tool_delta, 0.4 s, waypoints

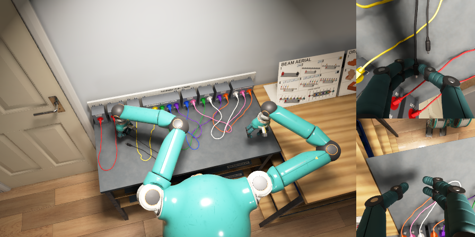R 430 1241 677, -1 100 -1, -99 -1 -11, 27, tips 0 -22 145, 12 22 147, -12 22 147. L -263 1309 713, -2 100 6, -51 4 -86, 6, tips 0 13 145, 12 -11 146, -12 -10 146. Base. Camera 1384, 2 85 53, 100 -2 0

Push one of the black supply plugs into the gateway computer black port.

R500500500500500500501t500500500i500500500m500501500 L520460451503497534494t500487495i500511495m500511495 B500500500
